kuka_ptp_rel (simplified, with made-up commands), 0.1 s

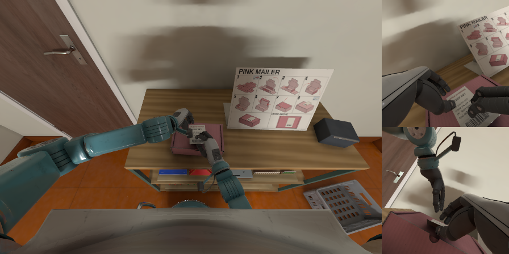R joints -20 -1 -21 112 -20 1 28, 404 -33 851, 67 44 -60, 68 -3 73, 16, tips 15 30 124, 22 61 125, 4 61 125. L joints 52 30 -75 115 11 -65 86, 465 1 880, 10 -39 -91, -99 8 -15, 23, tips 15 -28 124, 21 -66 126, 4 -66 126. Torso joints 314. Base. Head 0 56. Camera 136 0 1357, 56 0 -83, 0 -100 0

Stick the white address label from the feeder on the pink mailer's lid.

R: PTP_REL {A1 1.35, A2 0.38, A3 -1.45, A4 2.06, A5 -3.08, A6 -7.56, A7 3.43}
R: GRIP(16.5)
L: PTP_REL {A1 1.80, A2 -0.11, A3 -0.18, A4 0.73, A5 2.06, A6 -4.47, A7 -1.42}
L: GRIP(23.4)
